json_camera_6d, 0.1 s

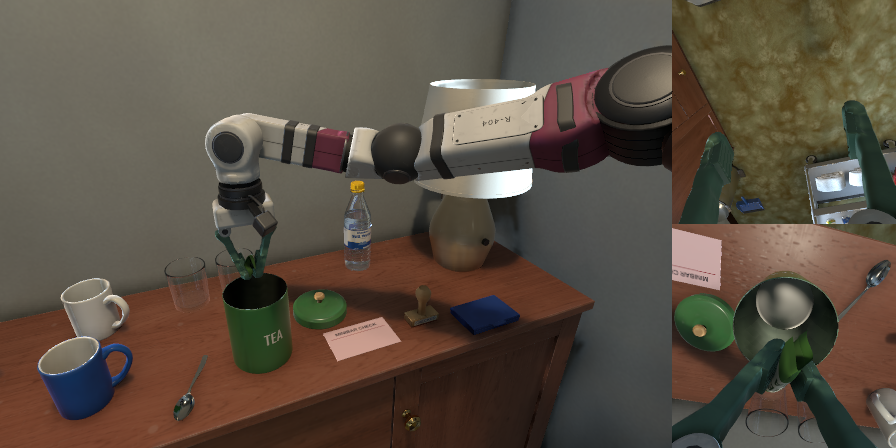R -139 74 636, 2 90 43, -95 15 -28, 1. L 46 391 19, 2 90 43, 37 39 -85, 100. Camera 506, -2 -90 -43
{"right": {"position": [-0.139, 0.074, 0.636], "rotation": [0.322, 0.403, -0.857, -0.947, 0.154, -0.283], "gripper": 0.001}, "left": {"position": [0.046, 0.391, 0.019], "rotation": [0.931, -0.175, 0.321, 0.365, 0.390, -0.845], "gripper": 0.100}}

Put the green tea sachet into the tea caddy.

{"right": {"position": [-0.134, 0.112, 0.644], "rotation": [0.321, 0.398, -0.860, -0.947, 0.155, -0.282], "gripper": 0.000}, "left": {"position": [0.045, 0.391, 0.019], "rotation": [0.931, -0.175, 0.322, 0.365, 0.390, -0.845], "gripper": 0.100}}
